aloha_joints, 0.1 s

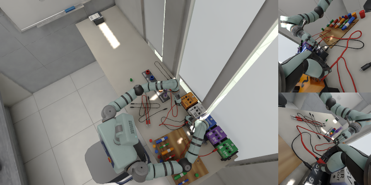R joints 82 42 -37 72 128 -104 -14, 606 -105 102, -2 0 -100, 2 100 0, 9, tips 13 28 104, 17 49 105, 4 50 105. L joints 87 34 -39 59 127 -105 -21, 628 68 101, 0 -1 -100, 5 100 -1, 0, tips 18 -35 103, 16 -46 105, 3 -49 105. Torso joints 141. Base. Camera 182 -307 1509, 15 40 -90, 86 -50 -8
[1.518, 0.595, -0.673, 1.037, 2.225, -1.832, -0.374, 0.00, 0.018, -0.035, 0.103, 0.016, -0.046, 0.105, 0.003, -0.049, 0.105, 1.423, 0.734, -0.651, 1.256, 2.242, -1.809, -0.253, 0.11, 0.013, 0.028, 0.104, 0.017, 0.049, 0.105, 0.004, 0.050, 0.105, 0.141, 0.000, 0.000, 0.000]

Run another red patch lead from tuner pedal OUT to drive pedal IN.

[1.554, 0.555, -0.669, 0.911, 2.213, -1.844, -0.440, 0.00, 0.016, -0.053, 0.095, 0.017, -0.031, 0.099, 0.004, -0.041, 0.102, 1.429, 0.724, -0.652, 1.231, 2.242, -1.813, -0.264, 0.00, 0.014, 0.044, 0.099, 0.017, 0.039, 0.101, 0.003, 0.044, 0.102, 0.140, 0.000, 0.000, 0.000]
